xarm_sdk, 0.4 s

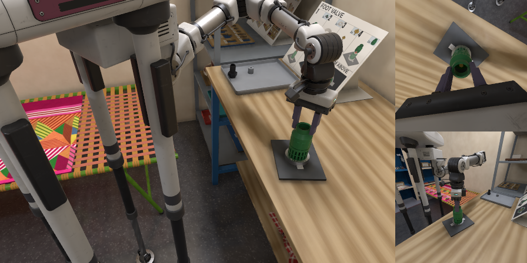R 451 -352 129, -1 -1 -100, -5 100 -1, 40. Base. Camera -198 -593 621, 55 56 -62, 69 -72 -4
arm.set_servo_cartesian([450.7, -352.2, 129.0, -179.7, -0.5, -177.1])
arm.set_gripper_position(306)
base.move(0.0, 0.0, 0.0)

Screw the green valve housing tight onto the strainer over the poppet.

arm.set_servo_cartesian([450.7, -352.2, 128.8, -179.4, -0.2, -227.7])
arm.set_gripper_position(233)
base.move(-0.1, -0.1, 0.0)
